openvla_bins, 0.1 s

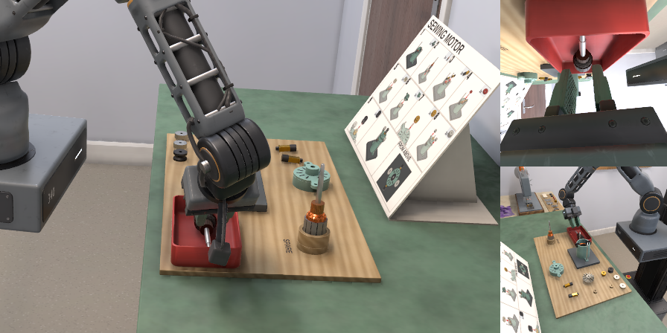R -56 63 1206, -19 43 89, -97 7 -24, 24. Base. Camera 1409, 8 -92 -39

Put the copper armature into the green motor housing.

135 118 125 122 113 111 66 128 128 128
